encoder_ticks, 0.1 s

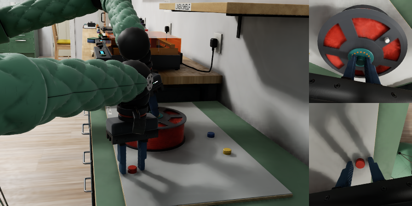R joints 116 78 -122 131 -90 81 133, 552 -403 24, 0 0 -100, -99 -16 0, 36. L joints 109 4 -105 103 -91 82 -62, 656 -215 94, 30 11 -95, -35 94 0, 20. Torso joints 462. Camera 389 -1077 388, 29 91 -29, 95 -30 3
3372,2930,657,3534,1020,2974,3556,36,3287,2097,855,3220,1009,2976,1347,20,462

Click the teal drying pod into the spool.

3373,2929,659,3531,1024,2976,3554,36,3274,2097,845,3217,1002,2966,1346,0,460
